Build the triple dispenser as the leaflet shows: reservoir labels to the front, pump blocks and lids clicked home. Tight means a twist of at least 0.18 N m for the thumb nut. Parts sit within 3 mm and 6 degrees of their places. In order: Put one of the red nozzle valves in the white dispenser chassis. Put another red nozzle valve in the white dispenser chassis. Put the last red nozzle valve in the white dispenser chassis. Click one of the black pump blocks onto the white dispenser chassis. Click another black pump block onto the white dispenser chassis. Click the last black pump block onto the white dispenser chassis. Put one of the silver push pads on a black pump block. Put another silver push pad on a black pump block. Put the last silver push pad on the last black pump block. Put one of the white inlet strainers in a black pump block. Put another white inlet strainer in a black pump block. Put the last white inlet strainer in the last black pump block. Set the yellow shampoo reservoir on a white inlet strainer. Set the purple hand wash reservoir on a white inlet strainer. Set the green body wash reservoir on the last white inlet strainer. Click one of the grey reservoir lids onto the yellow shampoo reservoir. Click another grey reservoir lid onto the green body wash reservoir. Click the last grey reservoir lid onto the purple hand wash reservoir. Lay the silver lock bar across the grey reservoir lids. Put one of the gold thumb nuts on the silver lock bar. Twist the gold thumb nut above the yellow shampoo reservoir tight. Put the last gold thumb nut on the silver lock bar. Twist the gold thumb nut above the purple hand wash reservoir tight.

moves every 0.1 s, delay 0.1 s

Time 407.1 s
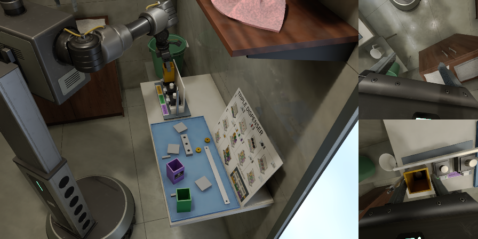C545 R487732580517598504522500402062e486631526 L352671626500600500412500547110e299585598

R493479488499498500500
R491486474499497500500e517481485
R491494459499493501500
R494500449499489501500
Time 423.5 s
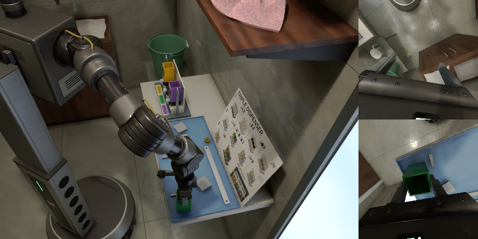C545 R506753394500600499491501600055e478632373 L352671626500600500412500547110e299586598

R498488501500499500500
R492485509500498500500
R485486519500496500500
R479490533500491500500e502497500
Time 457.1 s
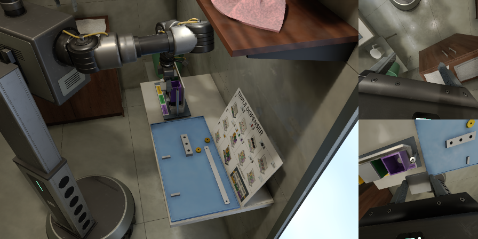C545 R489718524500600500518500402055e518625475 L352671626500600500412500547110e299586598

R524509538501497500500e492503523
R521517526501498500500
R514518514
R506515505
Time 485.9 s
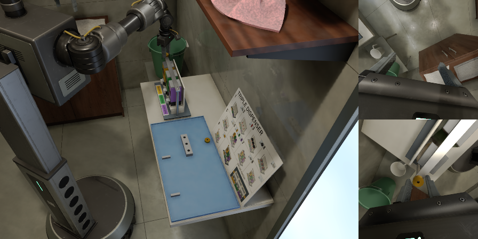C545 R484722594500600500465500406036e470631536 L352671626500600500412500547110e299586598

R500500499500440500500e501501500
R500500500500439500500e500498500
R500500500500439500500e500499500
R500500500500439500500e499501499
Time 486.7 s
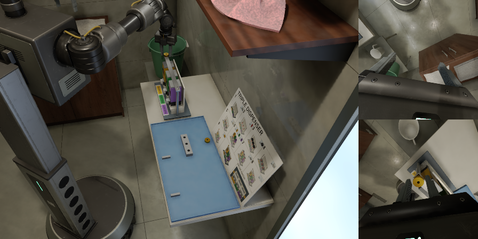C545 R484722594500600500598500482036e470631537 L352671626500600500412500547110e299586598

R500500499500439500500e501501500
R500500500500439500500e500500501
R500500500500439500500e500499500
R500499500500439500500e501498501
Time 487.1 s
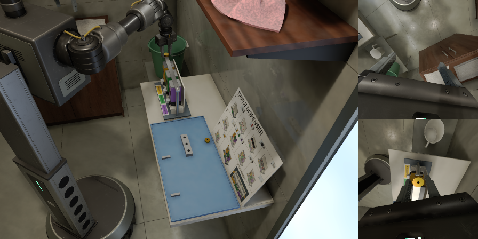C545 R484722594500600500577500564036e470631536 L352671626500600500412500547110e299586598

R500499500500439500500
R500500500500444500479
R500500499500463500500
R500500499500486500500
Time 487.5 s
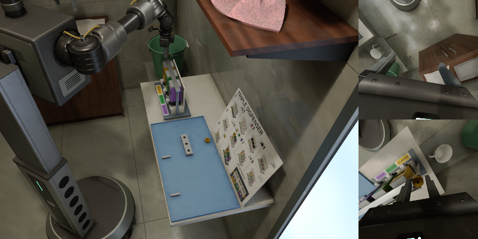C545 R484722594500600500505500600036e470628536 L352671626500600500412500547110e299586598

hold
hold
hold
R500500500500504500500
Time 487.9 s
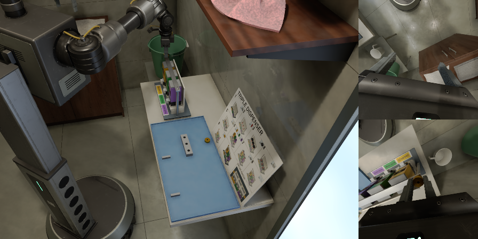C545 R484722594500600500500500600026e471627536 L352671626500600500412500547110e299586598

R500500500500524500500
R500500500500546500500
R500500500500558500500
R500500500500561500500e493518502
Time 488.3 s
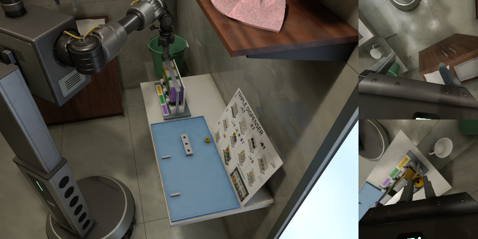C545 R484722594500600500533500595025e470629536 L352671626500600500412500547110e299586598

R500500500500560500500
R500500500500560500500
R500500500500561500500e497504501
R500500500500561500500e501499499
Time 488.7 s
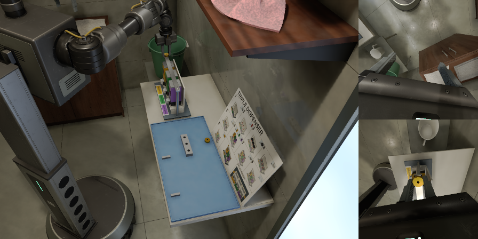C545 R484722594500600500597500525025e467636538 L352671626500600500412500547110e299586598

R500500500500561500500
R500500500500560500500e500500499
R500500500500561500500e503497498
R500500500500561500500
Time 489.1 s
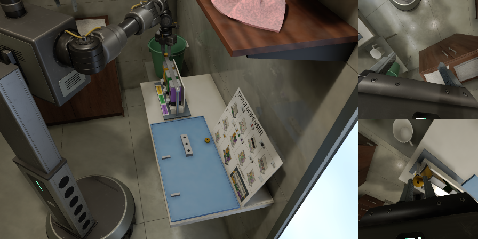C545 R484722594500600500581500442025e467636538 L352671626500600500412500547110e299586598

R500500500500561500500e500501499
R500500500500561500500e503498498
R500500500500560500500e503497498
R500500500500561500500e500501500
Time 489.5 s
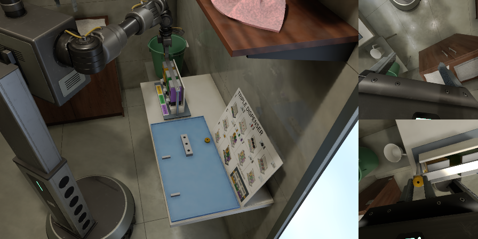C545 R484722594500600500508500400025e468636537 L352671626500600500412500547110e299586598

R500501500500561500500e500501500
R500501500500562500500e501500500
R500501500500561500500e501500500
R500501500500561500500e500501500
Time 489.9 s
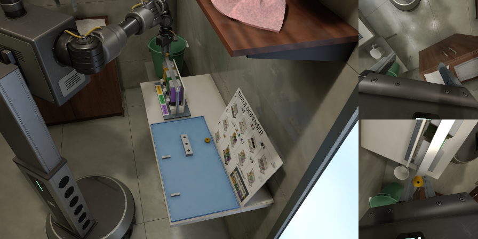C545 R484722594500600500428500431025e468636537 L352671626500600500412500547110e299586598

R500501500500561500500e499502501
R500501500500561500500e499501501
R500501500500560500500e500500501
R500501500500560500500e499501501
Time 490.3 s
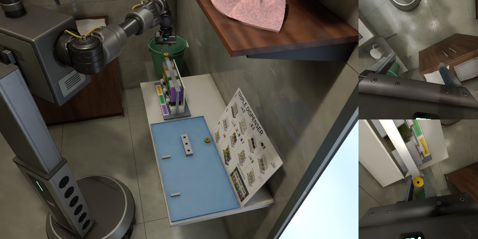C545 R484722594500600500401500510025e468636537 L352671626500600500412500547110e299586598

R500501500500562500500e498502501
R500501500500557500500
R500501500500537500500
R500501500500515500500
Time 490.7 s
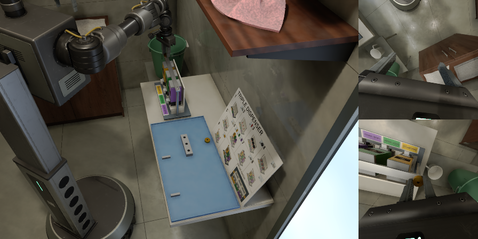C545 R484722594500600500434500575025e467637538 L352671626500600500412500547110e299586598

hold
hold
R500501500500499500511
R500500500
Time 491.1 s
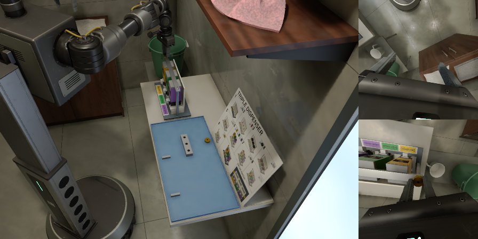C545 R484722594500600500445500583025e466638538 L352671626500600500412500547110e299586598

hold
R501500500500500500500
R501500500500496500500
R500499500500477500500
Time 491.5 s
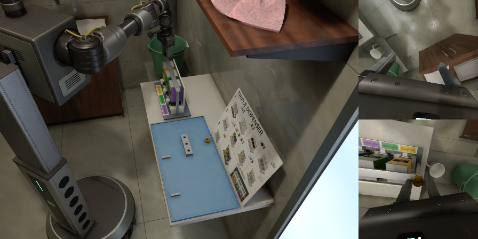C545 R484722594500600500444500583036e466638538 L352671626500600500412500547110e299586598

R499498500500456500500e511488496
R500498499500445500500
R500499499500443500500
R500500500500442500500
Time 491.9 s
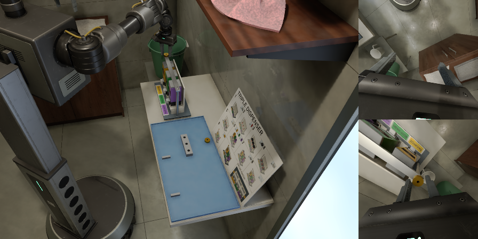C545 R484722594500600500406500535036e469634537 L352671626500600500412500547110e299586598

R500500500500442500500
R500500499500443500500e502498499
R500499500500443500500
R500500499500443500500e501502500
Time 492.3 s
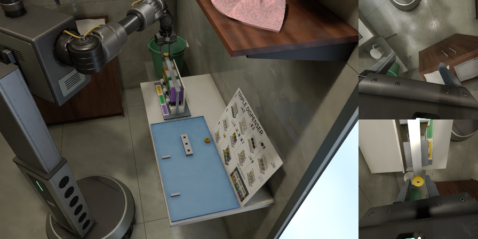C545 R484722594500600500411500454036e470631536 L352671626500600500412500547110e299586598

R500500500500442500500
R501500500500442500500e500500501
R500499500500442500500e499501501
R500500500500442500500e499503501
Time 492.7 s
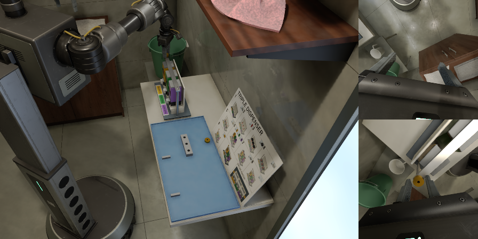C545 R484722594500600500464500407036e470630536 L352671626500600500412500547110e299586598

R500500500500443500500e499501501
R500500500500443500500e499500501
R500500499500442500500e500499501
R500500499501442500500e502501499
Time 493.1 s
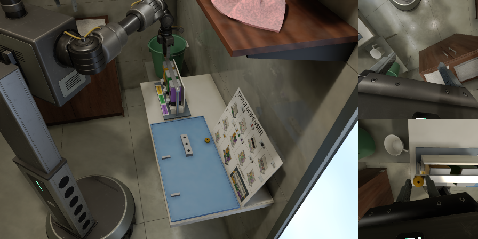C545 R484722594500600500554500416036e470631537 L352671626500600500412500547110e299586598

R500500500501442500500
R500500500500442500500e499499501
R499500500500442500500e499501501
R500499500500442500500e500500501
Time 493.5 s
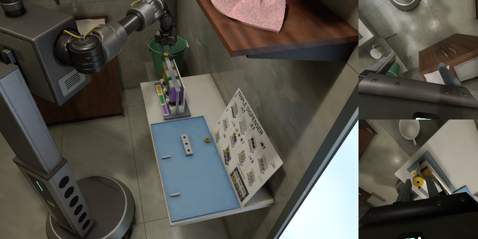C545 R484722594500600500598500483036e470630536 L352671626500600500412500547110e299586598

R501499500500441500500e499499501
R500500499500442500500e500501501
R500500499500443500500e500501500
R500500499500442500500e500501499
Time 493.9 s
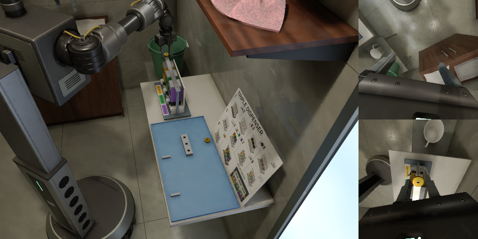C545 R484722594500600500579500562036e470631537 L352671626500600500412500547110e299586598

R500500500500446500479
R500501500500465500500
hold
R500500500500498500500
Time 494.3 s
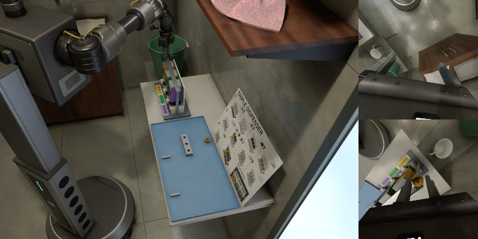C545 R484722594500600500530500595036e470630537 L352671626500600500412500547110e299586598

hold
hold
hold
hold
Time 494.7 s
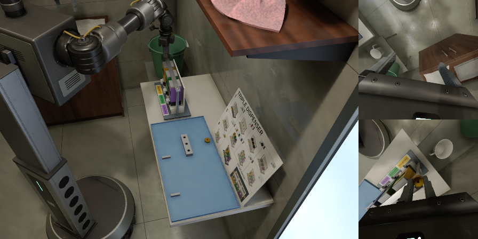C545 R484722594500600499528501596025e470630537 L352671626500600500412500547110e299586598

R500500500500504500500
R500500500500524500500
R500500500501547500500
R500500500501559500500
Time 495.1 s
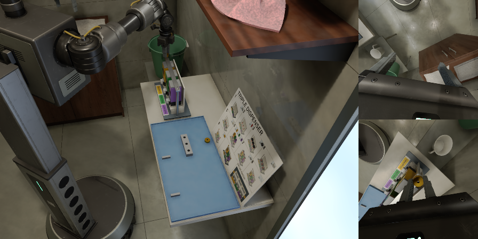C545 R484722594500600499540500592025e470630537 L352671626500600500412500547110e299586598

R500500500500560500500
R500500500500560500500
R500500500500561500500e496506501
R500500500500561500500e499502500
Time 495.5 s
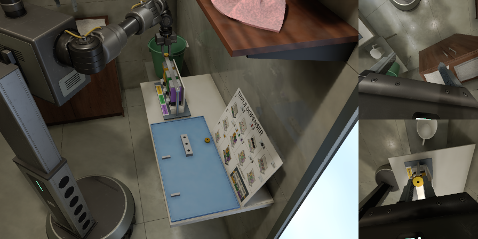C545 R484722594500600500598500519025e468635537 L352671626500600500412500547110e299586598

R500500500500560500500e501499500
R500500500500561500500e501499500
R500500500500561500500e501500499
R500500500500561500500e500501500
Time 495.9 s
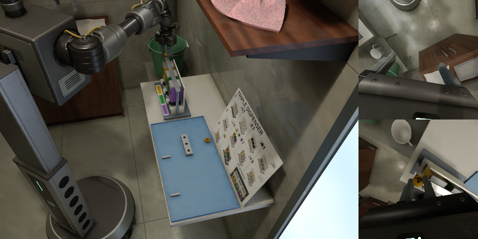C545 R484722594500600500577500436025e468636537 L352671626500600500412500547110e299586598

R500500500500560500500e500501500
R500500500500561500500e501500500
R500500500500561500500e501500500
R500500500500561500500e500500500
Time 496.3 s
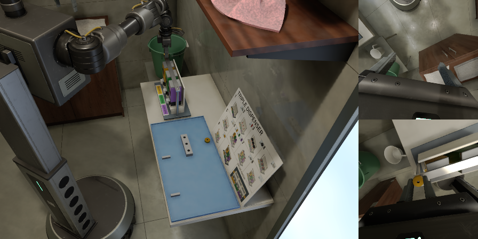C545 R484722594500600500501500400025e468636537 L352671626500600500412500547110e299586598

R500500500500562500500e500500500
R500500500500560500500e500500500
R500500500500561500500e500500500
R500500500500561500500e499500500
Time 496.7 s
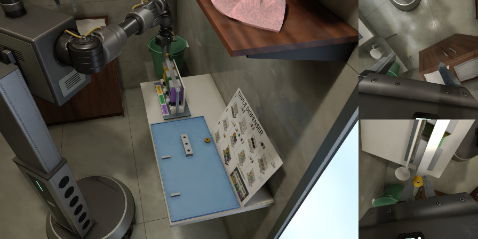C545 R484722594500600500432500427025e468636537 L352671626500600500412500547110e299586598

R500500500500561500500e499500500
R500500500500561500500e499500500
R500500500500560500500e499501501
R500500500500560500500e498501501
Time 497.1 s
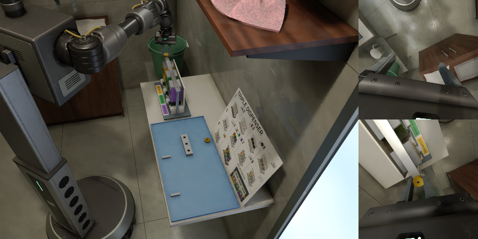C545 R484722594500600500401500517025e468636537 L352671626500600500412500547110e299586598

R500500500500561500500e497502501
R500500500500561500500
R500500500500557500500e490507504
R500500500500537500500
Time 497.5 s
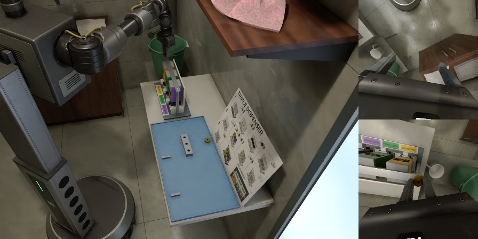C545 R484722594500600500450500586025e466637538 L352671626500600500412500547110e299586598

hold
R500500500500502500500
hold
R500500500500500500511
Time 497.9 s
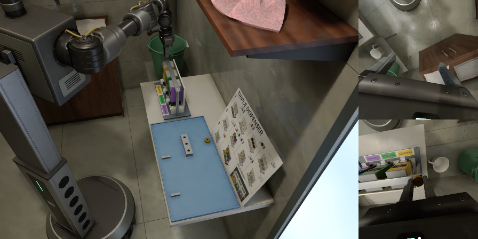C545 R484722594500600500470500595025e464638539 L352671626500600500412500547110e299586598

hold
hold
hold
R500500499500496500500
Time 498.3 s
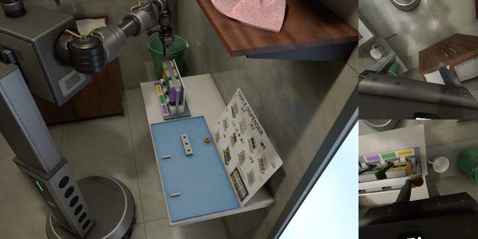C545 R484722594500600500470500595036e464638539 L352671626500600500412500547110e299586598

R500499499500476500500
R500499500500454500500
R500499500500442500500
R500500500500440500500
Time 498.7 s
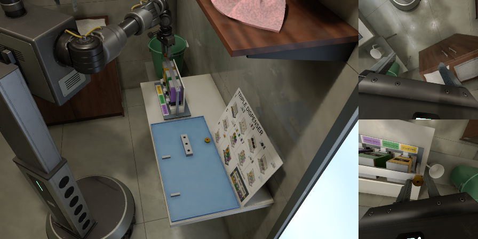C545 R484722594500600500432500573036e467637538 L352671626500600500412500547110e299586598

R500499500500440500500
R500500500500439500500
R500500499500439500500
R500500499500440500500e503497499
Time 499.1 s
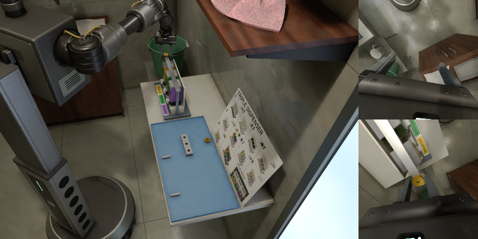C545 R484722595500600500400500496036e470632537 L352671626500600500412500547110e299586598

R500499500500440500500
R500500500500440500500e500501500
R500499500500440500500e500501501
R500501499500440500500e500504500
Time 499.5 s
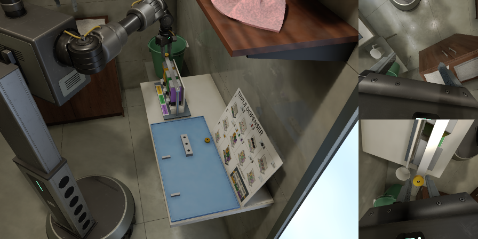C545 R484722594500600500439500421036e471630536 L352671626500600500412500547110e299586598

R501500500500439500500
R500500500500440500500e499499500
R499500500500440500500e499500500
R500500500500440500500e499501500
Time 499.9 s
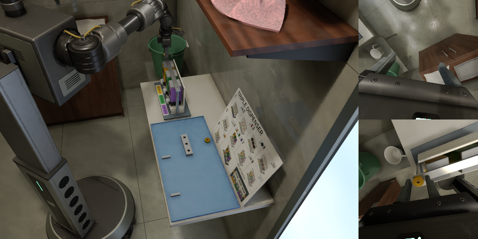C545 R484722594500600500510500401036e470631536 L352671626500600500412500547110e299586598

R500499500500439500500e499500501
R500499500500440500500e500500501
R500500500501440500500e502501500
R500500499501439500500e501502500
